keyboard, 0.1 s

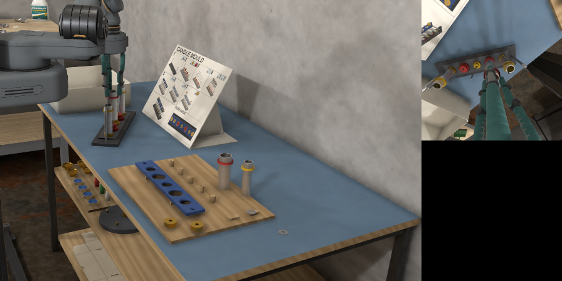R -313 533 1781, 1 100 0, 47 0 -88, 35. Base. Camera 693, 2 37 93, 100 -5 0

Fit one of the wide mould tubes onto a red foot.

> f6 x9
